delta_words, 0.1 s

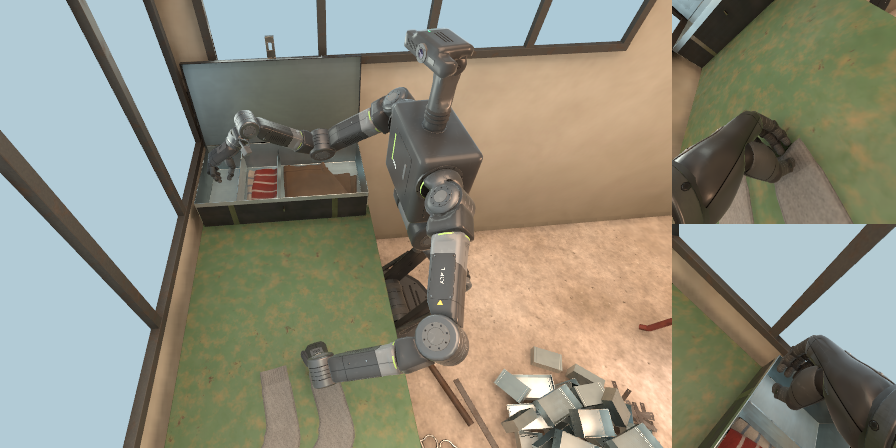R -396 869 935, -7 100 -2, -95 -7 -30, 17, tips 15 31 124, 21 63 125, 4 63 125, -13 63 122, -27 65 110. L -39 1115 363, 5 99 -14, 31 -15 -94, 16, tips 15 -33 125, 21 -68 125, 4 -60 125, -13 -53 122, -28 -64 110. Base. Camera 1933, 0 77 64, 100 0 0

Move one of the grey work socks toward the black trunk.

R right 0 close 1t500500500i500500500m500501500r500500500l500500500 L right 3 down 4 near 5 tipnear 3 tipright 1 close 9t500495500i500505500m500504500r500505500l500506500 B500500500
